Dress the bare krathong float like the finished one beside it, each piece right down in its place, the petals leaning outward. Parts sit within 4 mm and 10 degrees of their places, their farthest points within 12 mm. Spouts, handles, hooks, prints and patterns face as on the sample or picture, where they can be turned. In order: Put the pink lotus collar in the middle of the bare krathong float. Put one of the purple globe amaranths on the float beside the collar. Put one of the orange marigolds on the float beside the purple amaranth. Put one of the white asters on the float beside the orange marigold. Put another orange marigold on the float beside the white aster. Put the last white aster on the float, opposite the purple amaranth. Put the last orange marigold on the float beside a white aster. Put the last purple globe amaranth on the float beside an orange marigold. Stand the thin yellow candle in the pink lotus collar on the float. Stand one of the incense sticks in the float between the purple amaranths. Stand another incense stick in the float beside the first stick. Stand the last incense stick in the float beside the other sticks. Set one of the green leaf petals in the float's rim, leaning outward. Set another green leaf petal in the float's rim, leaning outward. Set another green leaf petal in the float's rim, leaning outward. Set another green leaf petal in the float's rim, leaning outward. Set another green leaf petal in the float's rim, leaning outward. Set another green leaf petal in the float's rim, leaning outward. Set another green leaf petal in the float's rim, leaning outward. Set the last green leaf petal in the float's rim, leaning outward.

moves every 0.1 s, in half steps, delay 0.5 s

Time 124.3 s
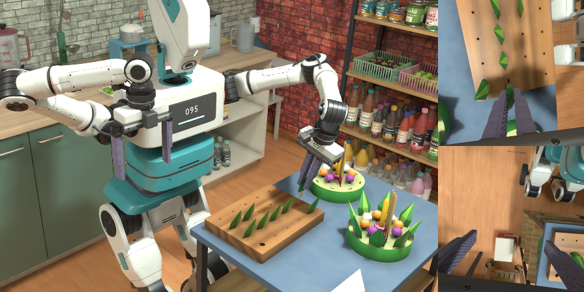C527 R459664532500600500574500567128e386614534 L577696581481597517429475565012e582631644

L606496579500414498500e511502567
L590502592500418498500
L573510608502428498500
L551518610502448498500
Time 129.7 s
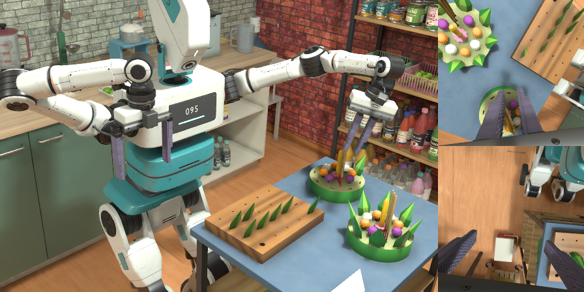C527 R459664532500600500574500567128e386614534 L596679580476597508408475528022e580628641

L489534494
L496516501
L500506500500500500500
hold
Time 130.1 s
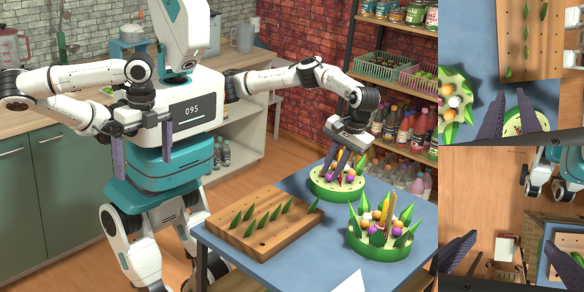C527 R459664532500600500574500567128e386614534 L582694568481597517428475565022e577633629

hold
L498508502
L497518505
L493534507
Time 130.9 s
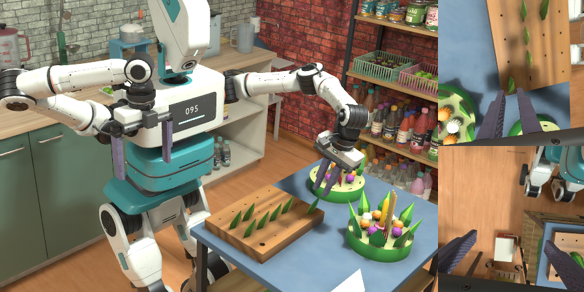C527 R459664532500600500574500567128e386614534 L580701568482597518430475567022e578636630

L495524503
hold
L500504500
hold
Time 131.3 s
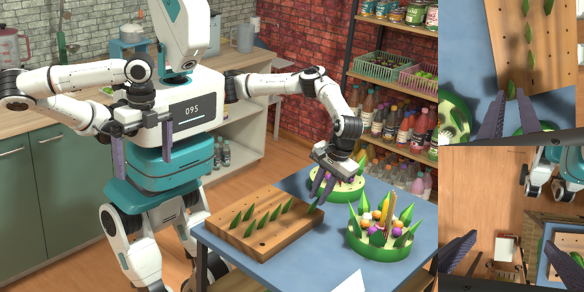C527 R459664532500600500574500567128e386614534 L578710569482597518430475567022e580639632

hold
L502500500500500500478
hold
hold
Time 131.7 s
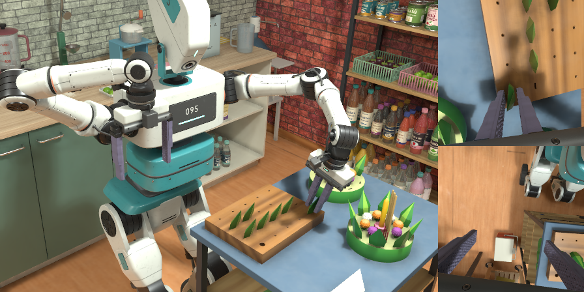C527 R459664532500600500574500567128e386614534 L577715570482597518430475567022e581640632

L500500500
L500496500
L500482500
L500466500
L500450500
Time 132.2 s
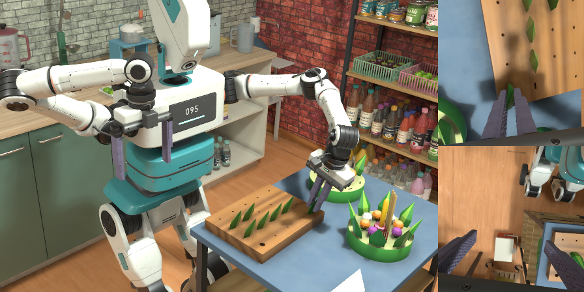C527 R459664532500600500574500567128e386614534 L578715570482597518430475567012e581640632

L501440506500498500500
L504440530500492502500
L506446558500480502500
L511456586500454500500
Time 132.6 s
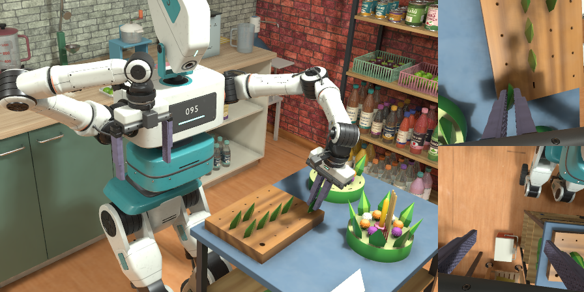C527 R459664532500600500574500567128e386614534 L578710570482597517430475567012e581639633

L515466605502430500500e523482636
L518478611502414502500e513492648
L524486609500406502500e502508653
L531490606500404502500
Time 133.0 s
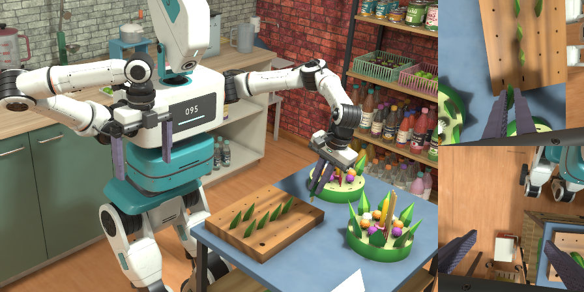C527 R459664532500600500574500567128e386614534 L578698577480597516425475561012e582633641

L539492604502404502500
L551494602504404501500
L562498596502404502500
L573506591502408500500
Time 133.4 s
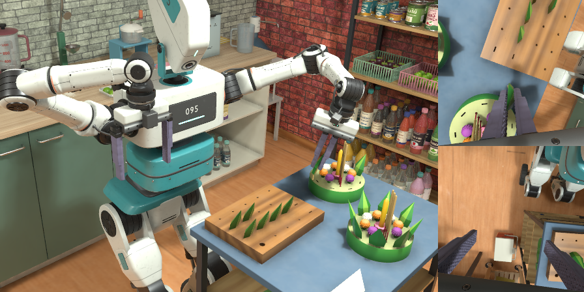C527 R459664532500600500574500567128e386614534 L583693600475597501403475506012e585631673

L584514583502418500500
L584522563504440499500
L574532544504464499500
L547532523502484500500
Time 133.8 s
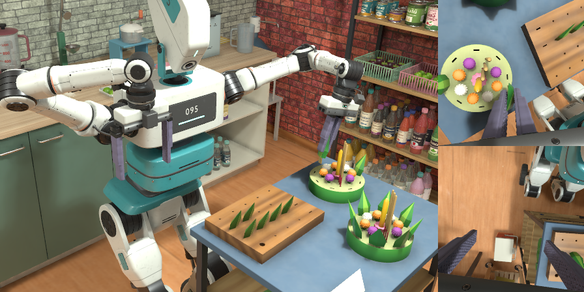C527 R459664532500600500574500567128e386614534 L594691622480597483425474440012e580643701

L522528510502494498500
L509516502502498498500
hold
hold
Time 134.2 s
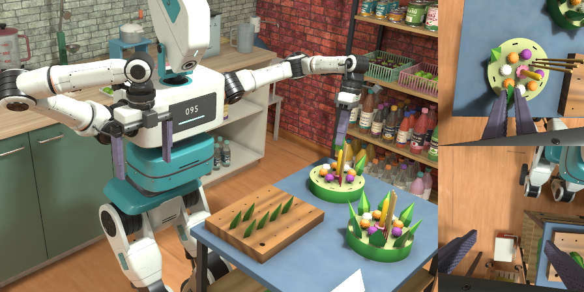C527 R459664532500600500574500567128e386614534 L612697637489597477462474411012e576653710

L500500500
L500502500
L500510500
L500518500
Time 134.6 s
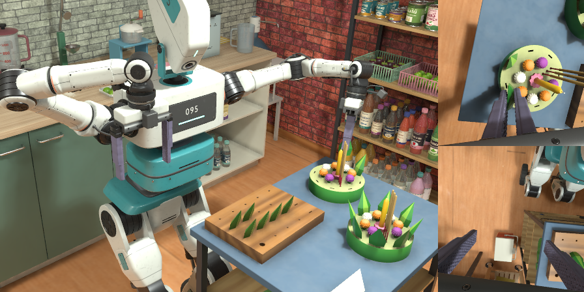C527 R459664532500600500574500567128e386614534 L613700637490597477463475411012e576654711

L500524500
L500524502
L500520500
L500518500
L500520500
L500526500
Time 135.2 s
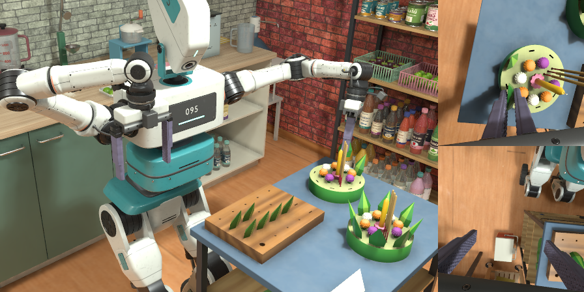C527 R459664532500600500574500567128e386614534 L613702637490597477462475411012e576655711

L502534502
L502534502
L502528500
L502520500
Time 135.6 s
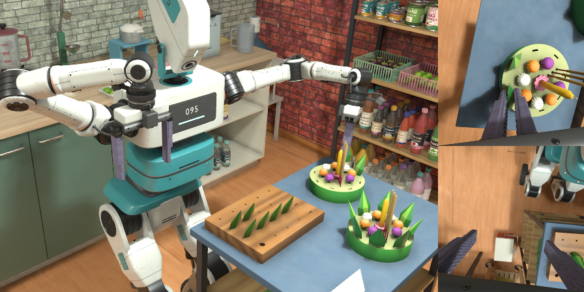C527 R459664532500600500574500567128e386614534 L613707638490597477462475411012e575656712

L502508500
L502502500
L502500500
hold
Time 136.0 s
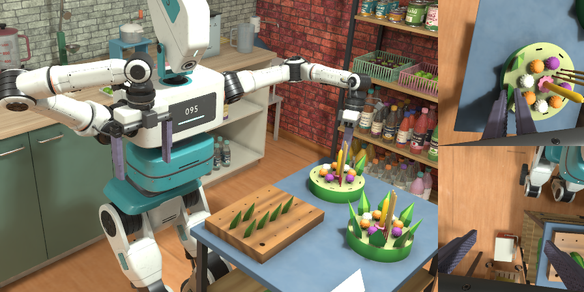C527 R459664532500600500574500567128e386614534 L613712638490597477462475411012e575657712

hold
L502500500500500500510
hold
hold
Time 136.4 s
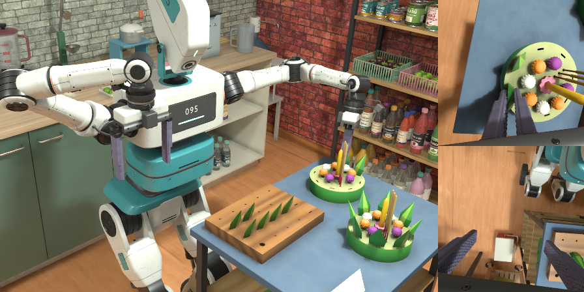C527 R459664532500600500574500567128e386614534 L613712638490597477462475411012e575657712

hold
L500492502
L501476506
L504454511
L507434515500498500500
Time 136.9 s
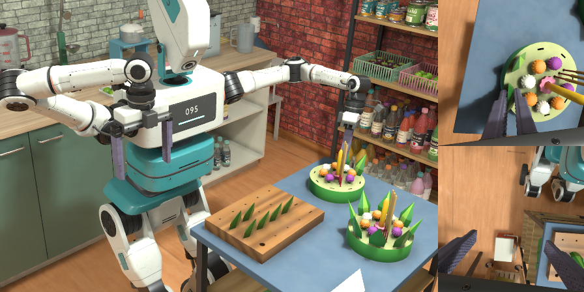C527 R459664532500600500574500567128e386614534 L614712638490597477462475411022e575657712

L505414515502494500500
L501394514506488499500
L488390500509482496500
L472400481511474496500e511448473
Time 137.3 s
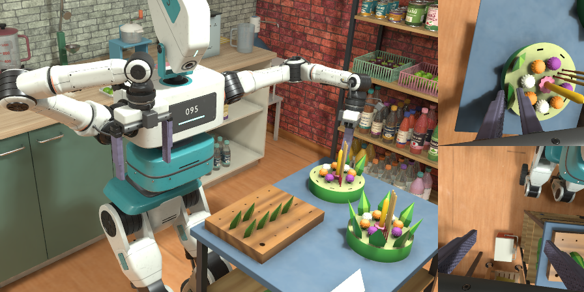C527 R459664532500600500574500567128e386614534 L614707639490597477462475411022e575656712

L451422459514466497500
L432448436516460499500
L421476420518458500500
L419494412520456500500e512428428
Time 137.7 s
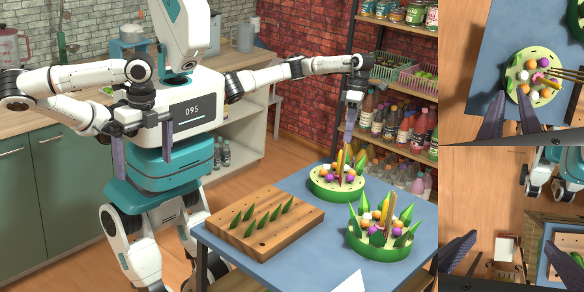C527 R459664532500600500574500567128e386614534 L614688641492597479468477408022e577651709

L418508408519454502500e507426415
L420518406517452505500e505434401
L423524403518454507500e500442390
L429528400516454509500
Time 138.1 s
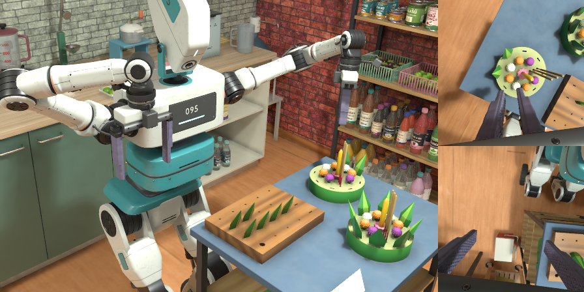C527 R459664532500600500574500567128e386614534 L602673631499599489494489401022e580637699

L433534397514454509500
L436538395515454511500
L443542391513458512500
L452548391508466509500
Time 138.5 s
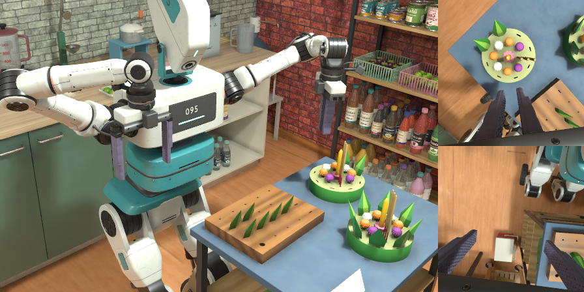C527 R459664532500600500574500567128e386614534 L584675611500600504528504404022e580622678

L464554401505474507500
L475560417503484505500
L487556444498492502500
L495542473498496500500
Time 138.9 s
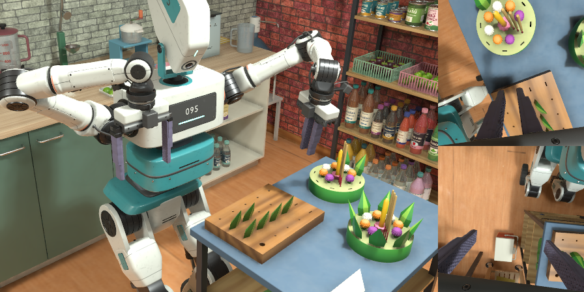C527 R459664532500600500574500567128e386614534 L569682588489598516558519421022e577618649

L498526492
hold
hold
L502500498
